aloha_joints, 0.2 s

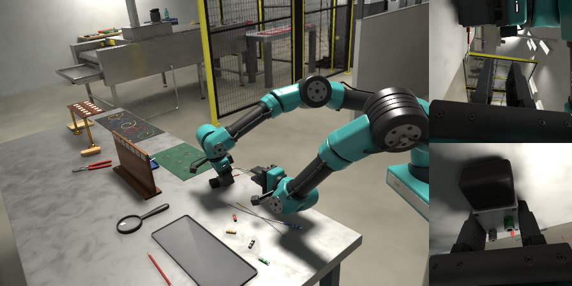R joints -4 66 51 -22 80 0, 780 -248 17, -24 -6 -97, 24 -97 0, 44. L joints -11 60 93 125 55 100, 682 -141 83, 53 -85 0, -4 -2 100, 20. Camera 855 826 673, -4 -91 -42, -99 9 -11
[-0.198, 1.045, 1.615, 2.175, 0.964, 1.746, 0.22, -0.067, 1.145, 0.898, -0.387, 1.405, -0.004, 0.47]

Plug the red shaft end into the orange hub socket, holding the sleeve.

[-0.194, 1.038, 1.602, 2.109, 0.950, 1.745, 0.22, -0.067, 1.145, 0.898, -0.387, 1.405, -0.004, 0.70]
